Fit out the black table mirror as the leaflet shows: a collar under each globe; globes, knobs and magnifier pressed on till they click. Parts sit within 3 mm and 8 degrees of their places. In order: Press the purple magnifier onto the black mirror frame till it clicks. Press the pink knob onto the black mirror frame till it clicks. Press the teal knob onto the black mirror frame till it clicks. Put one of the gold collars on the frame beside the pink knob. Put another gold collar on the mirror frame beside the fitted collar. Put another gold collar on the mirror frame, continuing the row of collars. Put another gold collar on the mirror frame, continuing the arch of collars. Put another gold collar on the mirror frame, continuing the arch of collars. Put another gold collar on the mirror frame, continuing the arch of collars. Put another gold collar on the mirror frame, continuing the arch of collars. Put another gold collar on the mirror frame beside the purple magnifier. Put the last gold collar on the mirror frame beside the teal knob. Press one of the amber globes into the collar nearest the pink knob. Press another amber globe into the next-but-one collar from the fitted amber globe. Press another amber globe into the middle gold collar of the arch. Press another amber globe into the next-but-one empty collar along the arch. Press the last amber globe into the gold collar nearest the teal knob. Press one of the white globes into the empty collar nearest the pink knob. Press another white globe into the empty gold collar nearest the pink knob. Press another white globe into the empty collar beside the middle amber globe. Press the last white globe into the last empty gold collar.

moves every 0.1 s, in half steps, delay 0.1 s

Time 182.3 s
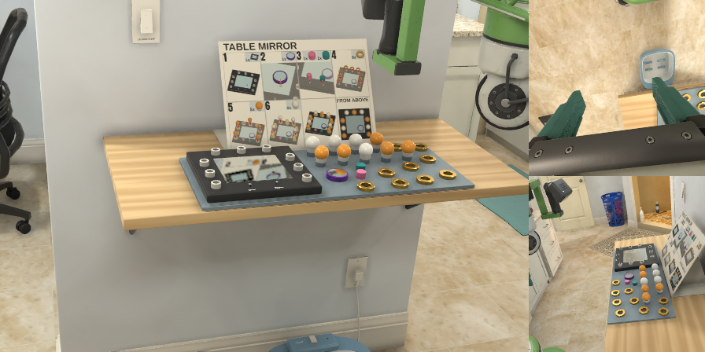C525 R687610608500600500404500472094e701569525

hold
B499504500
B498513500
B497524500
B495534500
B494541500
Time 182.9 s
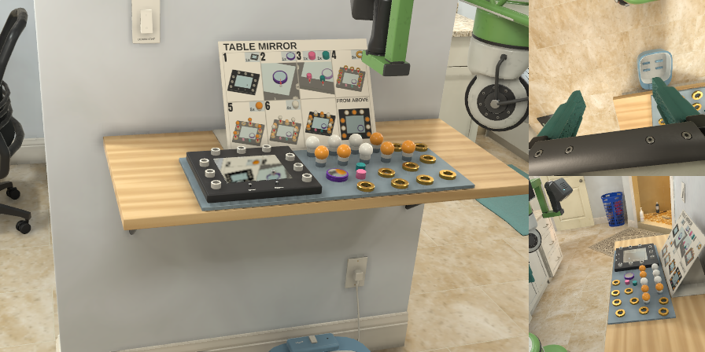C525 R680610605500600500404500472094e695569523

B493544500
B493543500
B494538499
B496529499
B498518500
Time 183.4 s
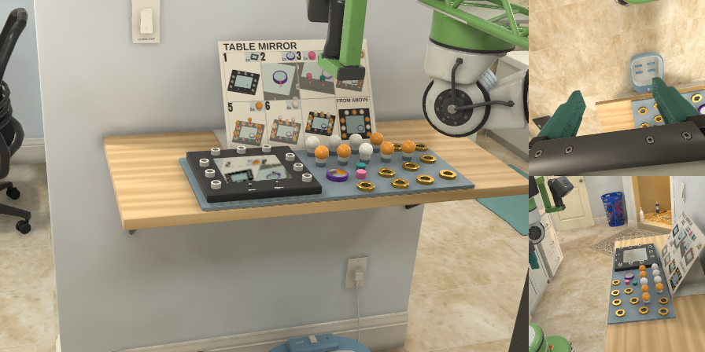C525 R660610595500600500404500472094e675569513

hold
hold
hold
hold
hold
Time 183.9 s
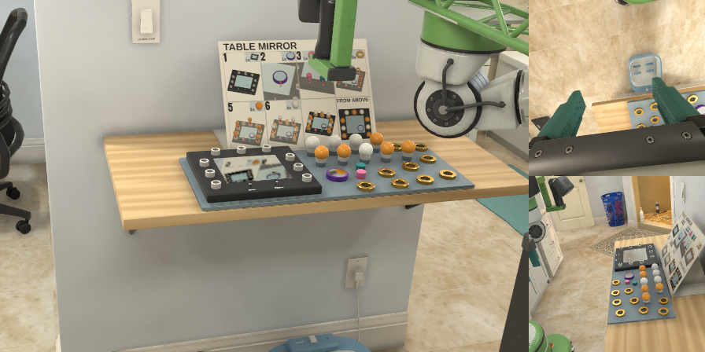C525 R657610594500600500404500472094e670569511

hold
hold
R482510518500500500468
R462522540
R442532559
R430538567e519488586
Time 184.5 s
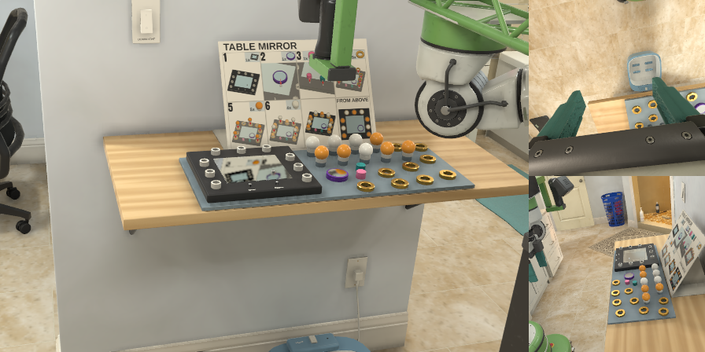C525 R652613600500600500404500472094e672568516

R423540571e516488597
R420540567e513492600
R414540563e508494604
R411540560e501496608
R408538556e494498612
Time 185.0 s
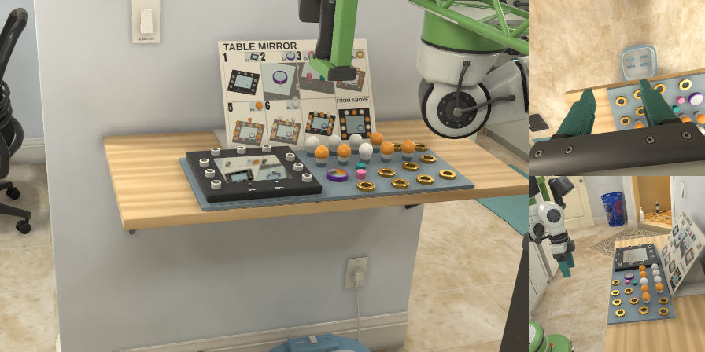C525 R631624618500600499404500472062e676565542

R405538551e487500612
R403536545e479502613
R400534542e471504613
R399534538e463506613
R398534534e454508612
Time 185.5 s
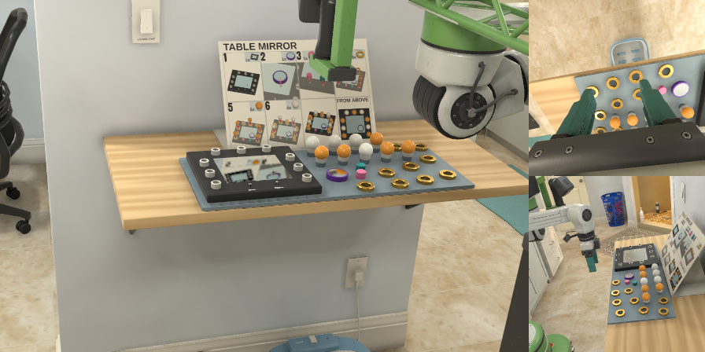C525 R605634631500600500404500472062e672565573

R395532533e447512610
R397532532e439516605
R398534534e432520601
R398534534e426522595
R398536534e422524588
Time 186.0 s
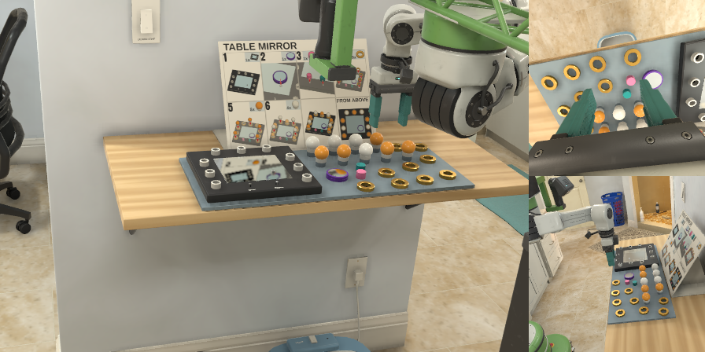C525 R577643640500600500404500472062e656568603

R403538531e423524577
R420536526
R443534519
R471524508
R490512503
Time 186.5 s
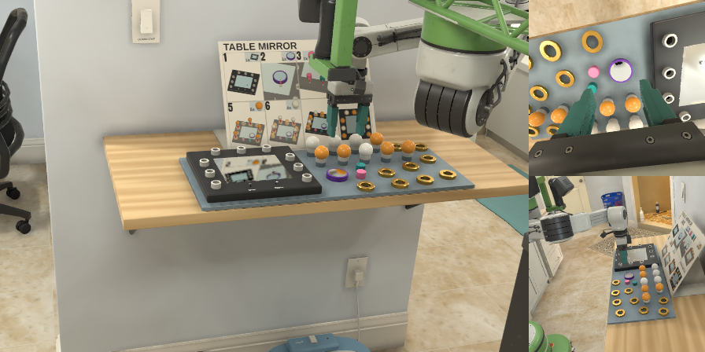C525 R557653647500600500404500472062e638575622

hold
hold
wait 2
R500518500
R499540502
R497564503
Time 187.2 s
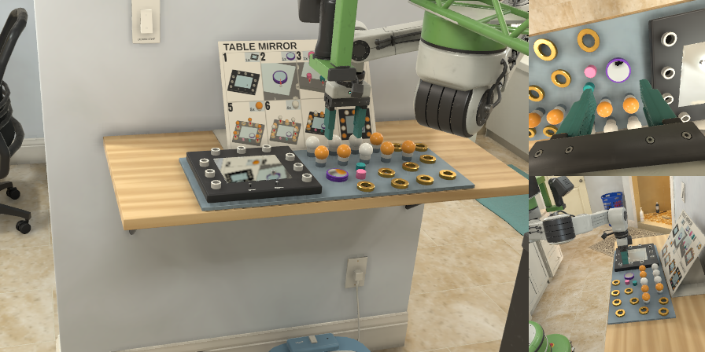C525 R556655647500600500404500472062e637577623

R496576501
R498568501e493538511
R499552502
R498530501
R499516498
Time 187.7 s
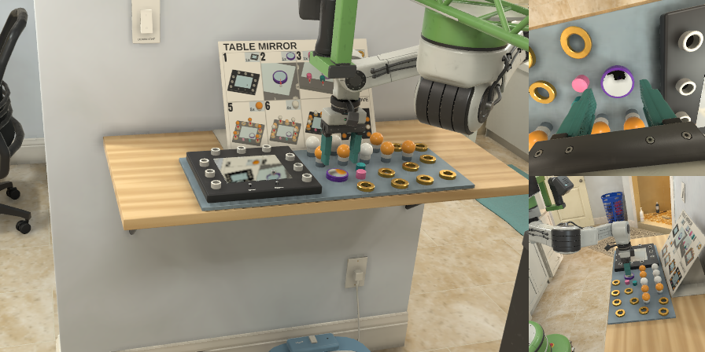C525 R556672648500600500404500472062e635588626

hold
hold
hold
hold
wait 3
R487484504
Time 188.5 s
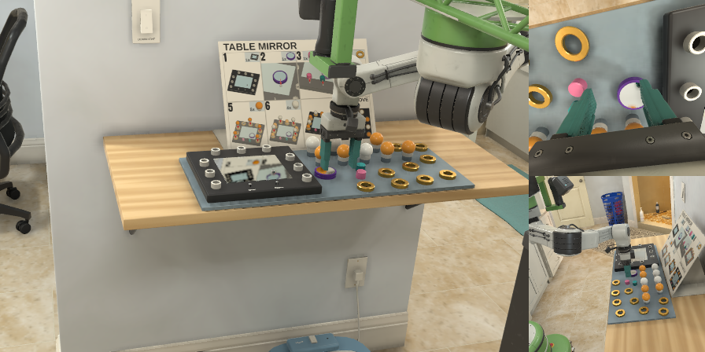C525 R555674648500600500404500472062e635589626

R474474510
R469496513
R470524513
R479528506
R490514503
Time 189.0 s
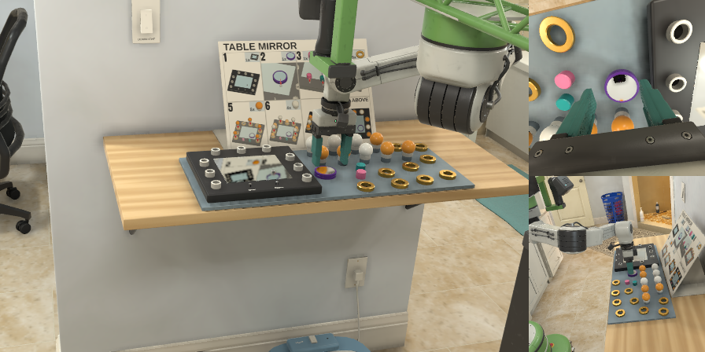C525 R550674650500600500404500472062e629590629

hold
hold
hold
R500508500
R500518500
R499520498
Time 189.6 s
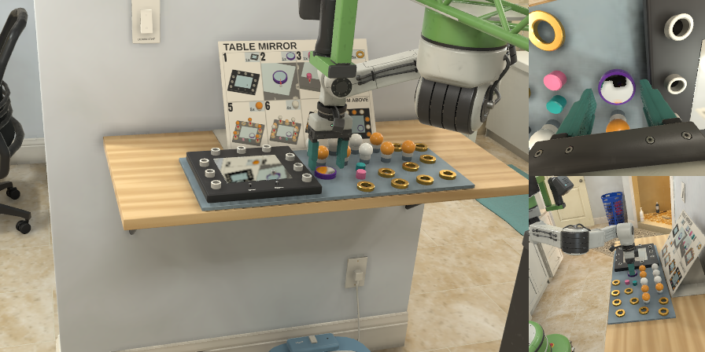C525 R548676651500600500404500472062e628592629

R499516498500500500460
R499510498500500500460
R500504500500500500460
hold
R500500500500500500460
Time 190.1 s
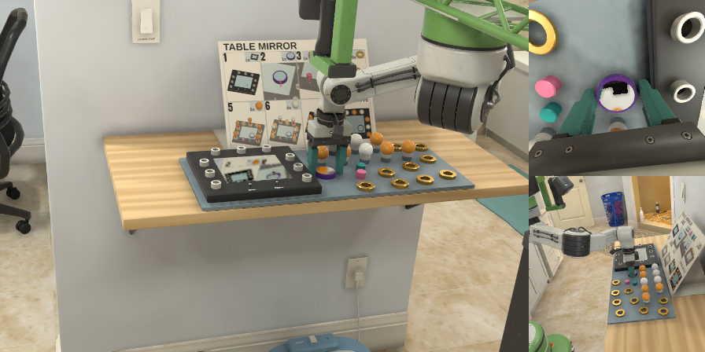C525 R548680650500600500404500472056e628595629

R500500500500500500490
R500500500500500500490
R500500500500500500490
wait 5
R500476500e502476499
R495450497
R471434488
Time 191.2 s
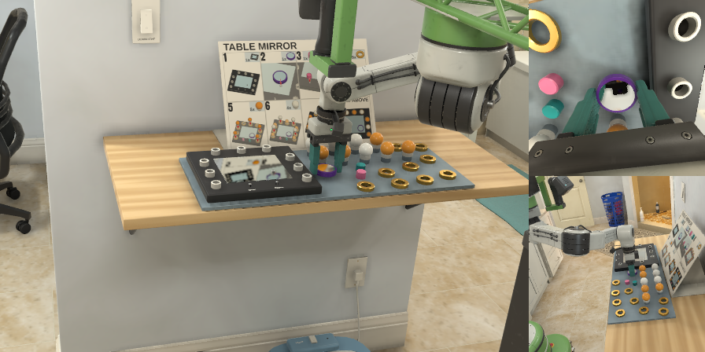C525 R548676651500600500404500472052e628593629

R448436478
R424456470e438474523
R411480466
R403498462
R408508463
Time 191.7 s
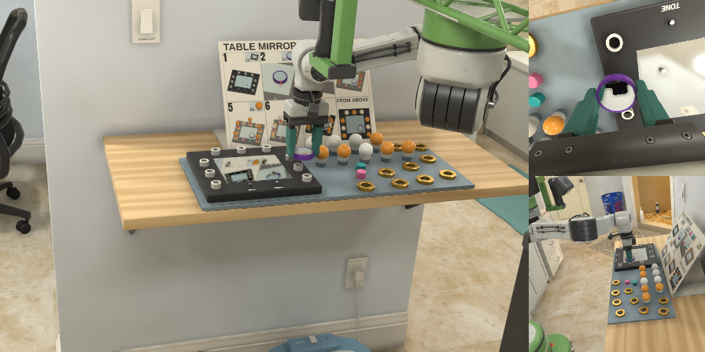C525 R530665644500600500404500472052e616586634

R424516470e425514516
R448520478
R474516489
R491510497
hold
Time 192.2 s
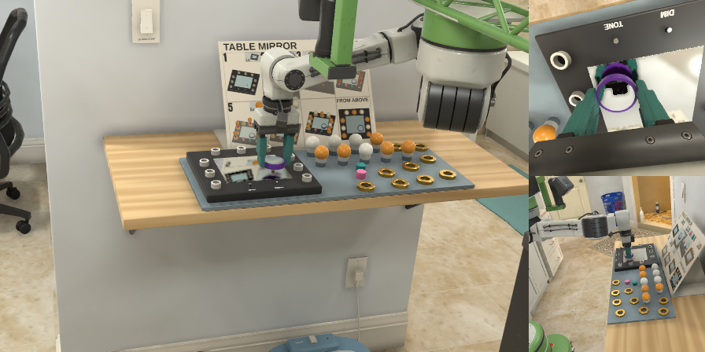C525 R516670638500600500404500472052e600590638

hold
hold
R500512500
R500524500
R500524500
R500518500
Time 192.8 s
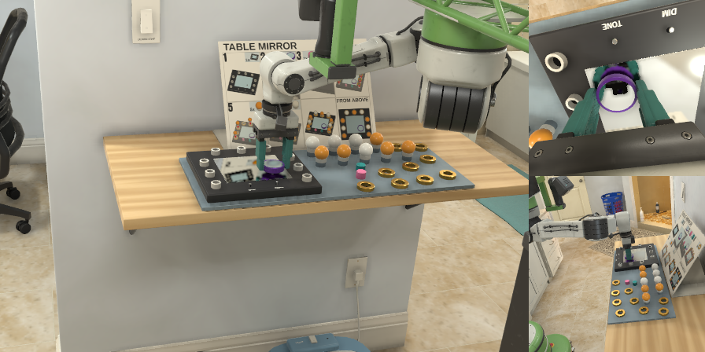C525 R516673638500600500404500472052e599592638

R500516500
R500522500
R502524499
R500524500
hold
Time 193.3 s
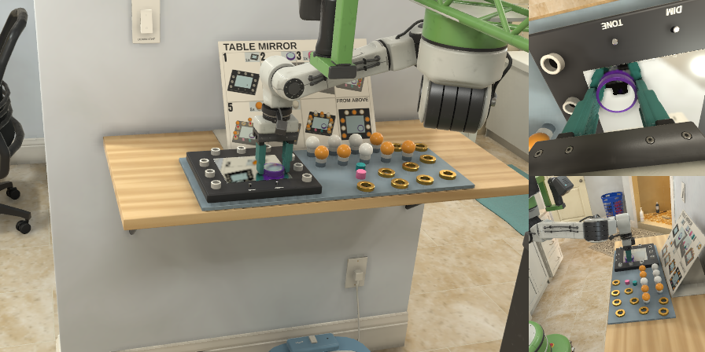C525 R516674638500600500404500472052e599594638

R499520498500500500500
hold
hold
R501508498
R501498498
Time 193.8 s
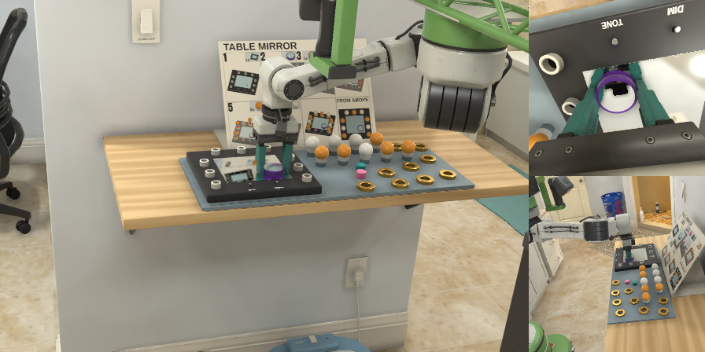C525 R516675638500600501404500472052e599594638

R499496498
R499496498
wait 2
R499496498498500501510
hold
R499496498500500500500
hold
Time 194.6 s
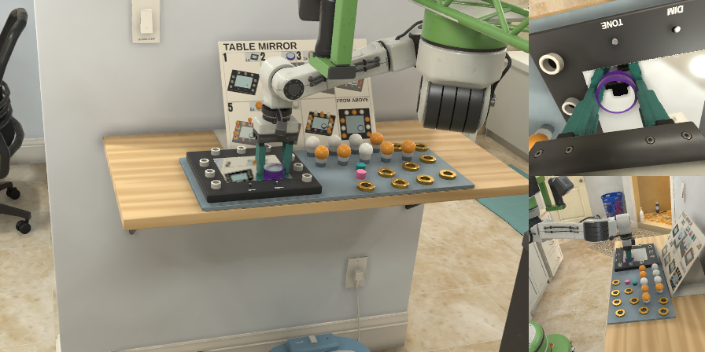C525 R516675638500600500404500472052e599594638

hold
hold
hold
hold
R500476500e502480499
R506454500500500500470e506466498
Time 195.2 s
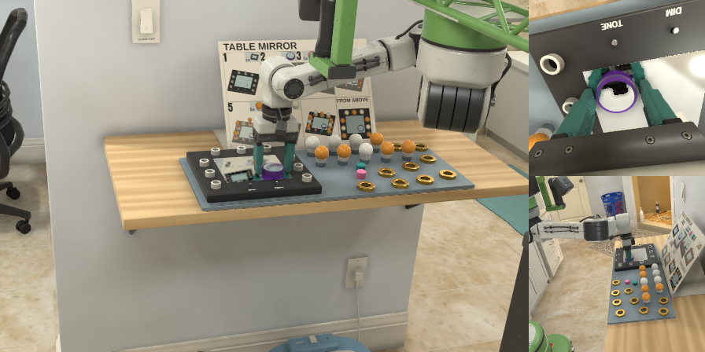C525 R516674638500600500404500472062e599594638

R531444506e536460494
R560452513e563468488
R583472519e578474481
R594496520e589490476
R597512519e590498471
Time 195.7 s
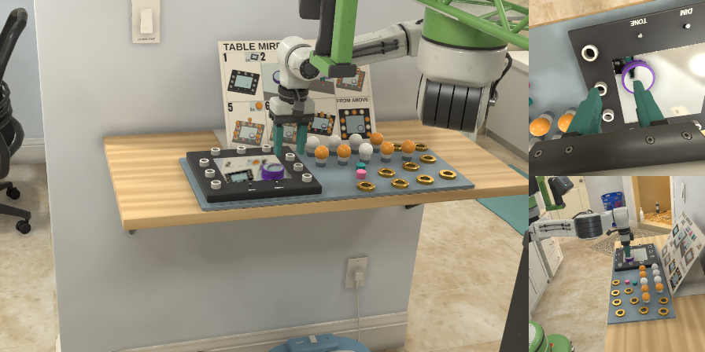C525 R527663640500600500404500472041e611585635

R598516521e588502468
R598518521e581500464
R598520521
R596524522
R591524519
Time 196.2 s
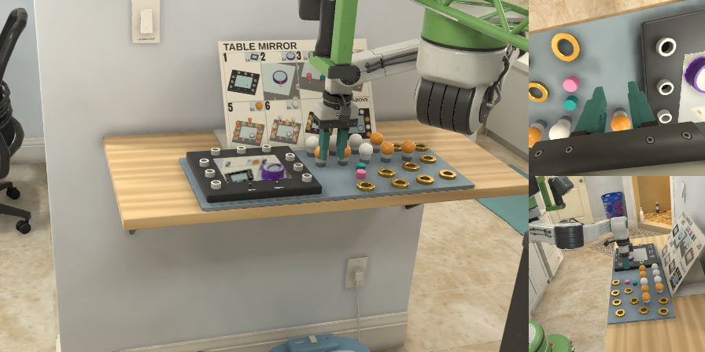C525 R553667646500600500404500472032e634586626

R573526514e551506466
R553524509e534504475
R527518507
R509512502
hold
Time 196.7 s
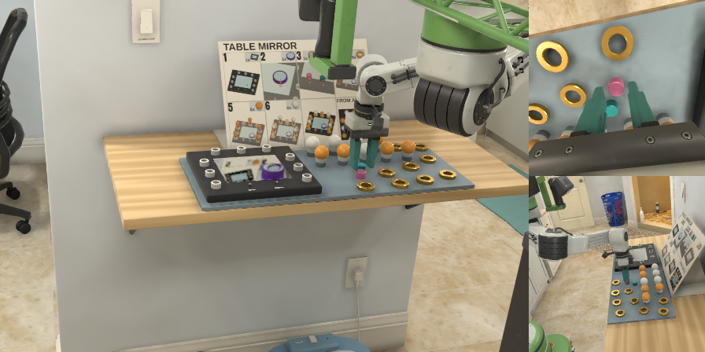C525 R570674649500600500404500472032e646588618

hold
hold
R500512500
R500522500
R500524500
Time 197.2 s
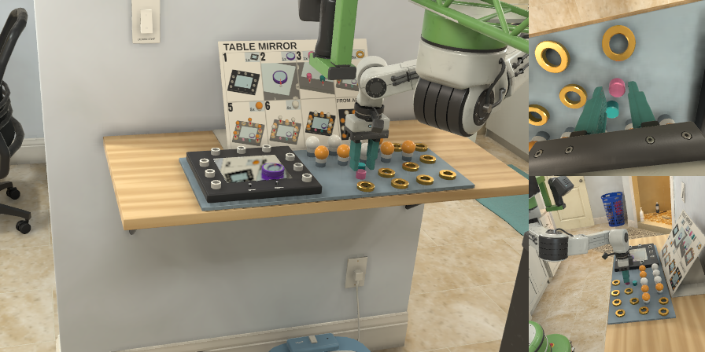C525 R570675649500600500404500472032e646589618

R500520500500500500468
R500512500
R499506498
hold
hold
